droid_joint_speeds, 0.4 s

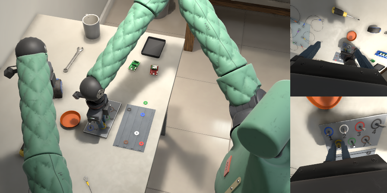R joints -44 136 40 122 115 -64 63, 630 -234 36, -8 1 -100, -10 -99 0, 17. L joints 116 12 -92 80 114 -97 69, 773 -138 293, 0 0 -100, 0 -100 0, 110. Torso joints 448. Camera 367 578 1254, 7 -62 -78, -99 -12 1

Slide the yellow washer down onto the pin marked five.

[0.00, 0.02, -0.03, 0.03, -0.09, 0.06, 0.06, 0.92, 0.00, 0.00, 0.00, 0.00, 0.00, 0.00, 0.00, 0.00, 0.000]
